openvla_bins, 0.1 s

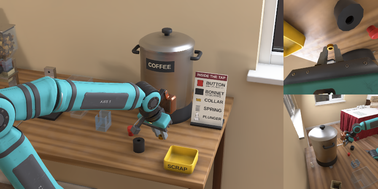R 71 146 1659, 27 62 74, -82 -26 52, 21. Base. Camera 1731, -2 -89 -46

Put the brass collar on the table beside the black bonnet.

128 132 130 128 128 128 38 128 128 128
